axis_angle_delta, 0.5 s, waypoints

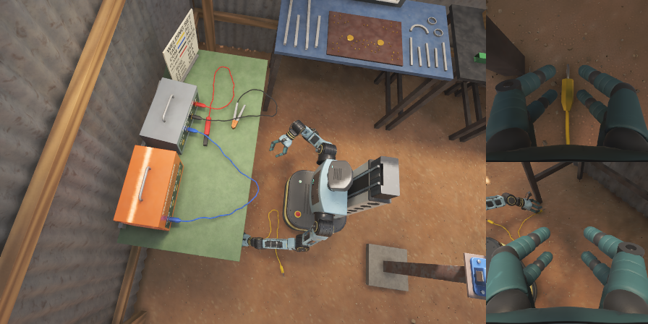R 386 -205 551, 51 61 -60, 77 -64 0, 40, tips 19 -28 131, 19 28 131, -19 28 131, -19 -28 131. L 537 339 62, 68 -7 -73, -11 -99 0, 27, tips 19 21 131, 19 -21 131, -19 -21 131, -19 21 131. Base. Camera 588 432 2204, 0 -31 -95, -99 -14 5

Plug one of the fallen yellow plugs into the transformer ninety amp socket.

right position: 0.0 0.0 0.0; gripper: 4.0; thumb: 0.0 0.0 0.0; index: 0.0 0.0 0.0; middle: 0.0 0.0 0.0; ring: 0.0 0.0 0.0
left position: -0.1 -0.1 -3.3; rotation: -0.03 0.10 -0.99 1.2; thumb: 0.0 0.0 0.0; index: 0.0 0.0 0.0; middle: 0.0 0.0 0.0; ring: 0.0 -0.1 0.0
base: 0.0 0.0 0.0
